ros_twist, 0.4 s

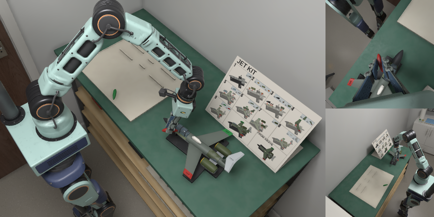R 395 -221 136, -26 12 -96, 60 79 -7, 15. Base. Camera -74 -754 1203, 38 47 -80, 78 -62 0

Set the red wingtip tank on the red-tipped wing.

twist: {linear: {x: -0.080, y: -0.270, z: -0.009}, angular: {x: 0.00, y: -0.01, z: -1.24}}
gripper: {position: 0.012}
cmd_vel: {linear: {x: 0.000, y: 0.000}, angular: {z: 0.000}}
